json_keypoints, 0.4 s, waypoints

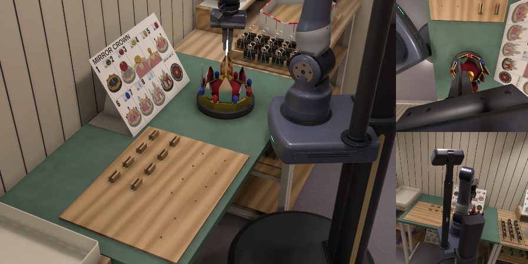R 299 -183 286, 0 1 -100, 98 -18 0, 4. Base. Camera 455 1448 1119, -3 -81 -59, -100 4 -1
{"arm": {"points": [299.0, -184.0, 405.6, 287.6, -181.1, 285.6, 311.3, -185.4, 285.7]}, "base": [0.0, 0.0, 0.000]}

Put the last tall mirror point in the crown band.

{"arm": {"points": [211.4, -263.1, 339.6, 201.6, -262.3, 219.6, 221.5, -264.4, 219.6]}}
